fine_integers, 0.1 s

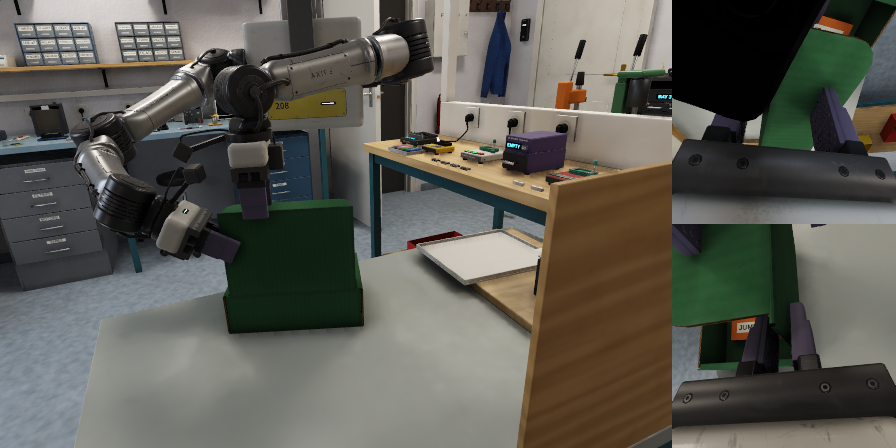R 608 -113 164, -6 86 -50, 100 6 -2, 15. L 603 -61 233, 0 0 -100, -100 -5 0, 56. Camera 1248 67 429, -94 -1 -34, 1 100 -5
60802,-11253,16421,-15363,-16103,-8618,1464,60300,-6061,23328,-22794,21612,78,5595

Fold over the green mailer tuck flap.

59856,-11779,16421,-15363,-16103,-8618,4964,60348,-6057,23084,-22811,21563,26,5580
